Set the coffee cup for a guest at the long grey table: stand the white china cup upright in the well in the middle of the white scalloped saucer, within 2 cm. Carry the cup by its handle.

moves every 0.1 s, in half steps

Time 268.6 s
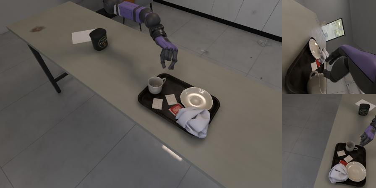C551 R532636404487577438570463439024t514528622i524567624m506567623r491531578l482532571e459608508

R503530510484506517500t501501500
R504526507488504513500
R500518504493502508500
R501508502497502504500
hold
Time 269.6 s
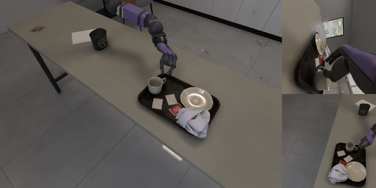C551 R531645403477570433571465439023t515529622i524567623m507567623r491531578l482532571e462607507

R492526484498502501500
R492524484
R495520485
R495514485
R496508493
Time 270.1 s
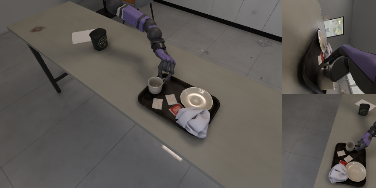C551 R529650399476570432570465438023t515529622i524567623m507567623r491531578l482532571e464607505

hold
R500500500
Rt500503500i500492499m500495500
Rt500504501
Ri500493499m500494500
Rt500504500i500495499m500494500
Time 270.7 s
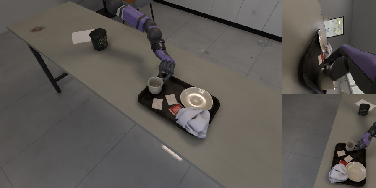C551 R529650399476570432570465438014t515532622i524559622m507562623r491531578l482532571e464607505

Rt500505500i500495499m500494500
Rt500505500i500495499m500494500
Rt500505500i500496499m500494500
Rt500502500i500499500m500497500
Rt501511496i499496499m499496497r500499498l501500499
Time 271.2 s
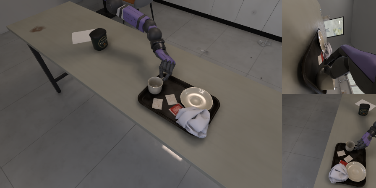C551 R529650399476570432570464438003t515536623i524554621m507555624r491531578l482532571e464607505

Rt503520490i498492497m499491494r500499496l502499496
Rt504526487i497489496m499488493
Rt504523488i497488495r500499496l502499496
Rt504523489i496487495m498488494r500499496l502499496
Rt503516493i497491496m497492496r500499496l501499496
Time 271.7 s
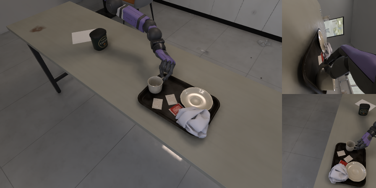C551 R529650399476570432570465439000t515540621i524553621m509553622r492530574l483531565e464607505

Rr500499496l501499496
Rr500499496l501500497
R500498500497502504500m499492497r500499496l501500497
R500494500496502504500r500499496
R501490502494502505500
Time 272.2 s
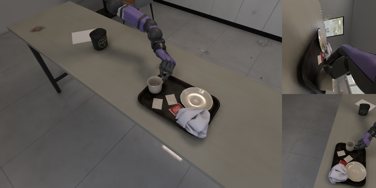C551 R529649399474568432571465438000t514539621i523552620m506553623r492528569l484530559e464607505

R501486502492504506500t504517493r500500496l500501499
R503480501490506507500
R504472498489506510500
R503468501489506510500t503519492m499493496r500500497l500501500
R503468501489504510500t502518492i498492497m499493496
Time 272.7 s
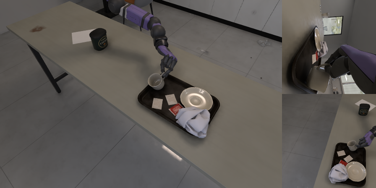C551 R529643399466560427570465438000t516542621i523551620m506550622r492528566l483531557e467606504

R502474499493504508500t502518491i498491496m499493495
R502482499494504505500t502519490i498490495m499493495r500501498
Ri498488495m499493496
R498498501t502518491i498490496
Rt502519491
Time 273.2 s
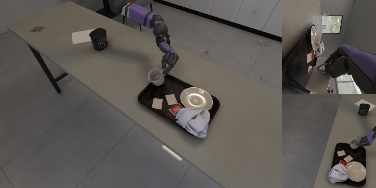C551 R529639399462555426570465438000t516544620i524551620m504548620r492529564l483531557e469606504

Rt502520490i496489495m501493497
hold
R504500498499496503500m500491496
R510500497499492503500
R513500496498488505500m498491495
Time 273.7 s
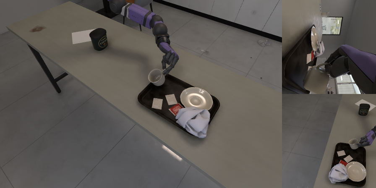C551 R530639399464554424572465440000t517544620i524551620m507548621r492529564l483531557e469606504

R517500494498486505500
R522498491496480506500
R526498489496476509500
R529498487496474511500
R533498486496472511500
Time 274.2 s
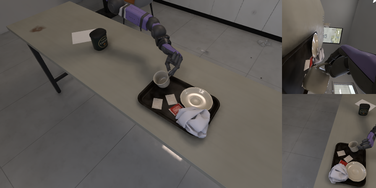C551 R537639396475550417585470456000t517544620i524551620m506548621r492529564l483531557e466606503

R535498485494472510500
R537500484494472510500
R542500481496472511500
R547500478496470511500
R549502478496470511500
